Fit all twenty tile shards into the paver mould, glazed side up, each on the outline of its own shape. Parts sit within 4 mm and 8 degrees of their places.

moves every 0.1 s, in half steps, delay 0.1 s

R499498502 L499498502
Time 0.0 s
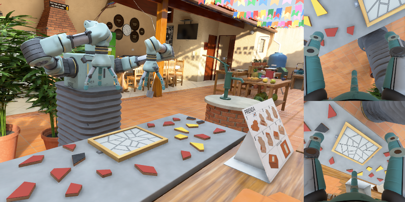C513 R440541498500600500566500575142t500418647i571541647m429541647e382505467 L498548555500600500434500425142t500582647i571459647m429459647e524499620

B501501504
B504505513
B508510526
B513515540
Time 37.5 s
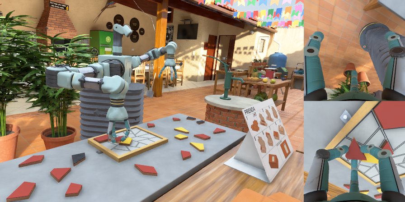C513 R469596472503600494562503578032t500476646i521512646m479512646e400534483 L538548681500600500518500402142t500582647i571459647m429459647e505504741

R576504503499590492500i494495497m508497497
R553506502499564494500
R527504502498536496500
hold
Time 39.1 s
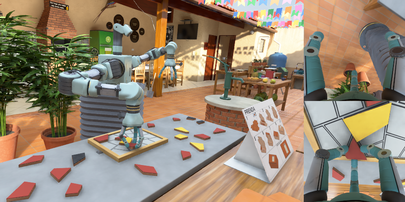C513 R483602472504600493594498533033t500476646i522512646m479512646e410537479 L538548681500600500518500402142t500582647i571459647m429459647e505504742

Rt500499500i501501500m499501500
Rt500497500i502501500m498501500
Rm498501500
hold
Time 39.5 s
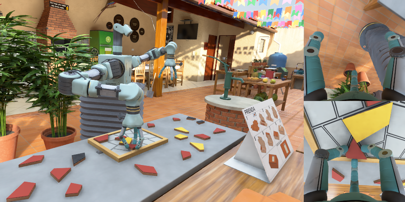C513 R483603472504600493594498533038t500473646i523513646m477514646e410537479 L538548681500600500518500402142t500582647i571459647m429459647e505504742

Rm498501500
Rt500499500i501501500
R497490500
R497478500e500504500
R501464493500502500500
R508456481500504500500
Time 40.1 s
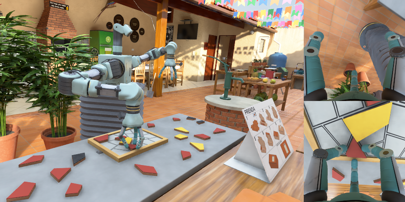C513 R482601472504600493594498533041t500472646i525514647m476515647e410537479 L538548681500600500518500402142t500582647i571459647m429459647e505504742

R520458451502510501500t500491500i507504500m492504500
R536474416504518501500t500489500i510505500m490505500
R549488382507524504500
R560498360507528504500i505503500
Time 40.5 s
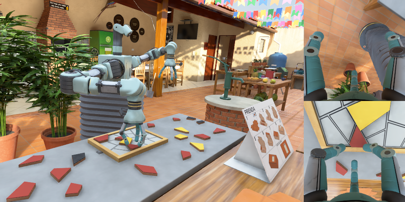C513 R486596463503600495596498527056t500463646i531518647m469518647e417535476 L538548681500600500518500402142t500582647i571459647m429459647e505504742

R561504355507528504500
R559508361506528502500
R548512384503524503500
R533514413502518501500
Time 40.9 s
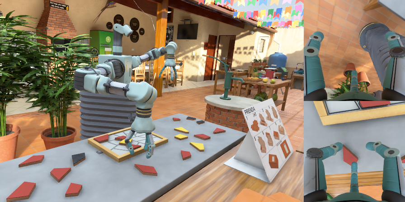C513 R496597440500600500599500511063t500461646i534520647m466520647e436530473 L538548681500600500518500402142t500582647i571459647m429459647e505504742

R519514446500512500500
hold
R503502490
hold
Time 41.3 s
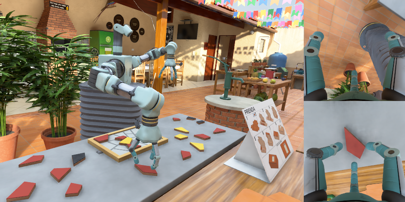C513 R500600431500600501600500505063t500461646i534520647m466520647e445529473 L538548681500600500518500402142t500582647i571459647m429459647e505504742

hold
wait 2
R497496503
R497508503
R496528505499498502500
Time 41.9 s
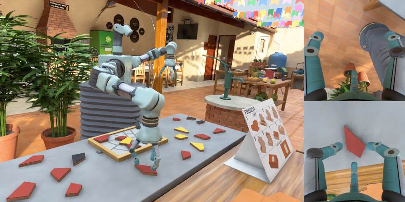C513 R500600430500600501600500505063t500461646i534520647m466520647e445529473 L538548681500600500518500402142t500582647i571459647m429459647e505504742

R496540505
R497538503
R499526502t500504500i496498500m504498500
R499512502498500499500
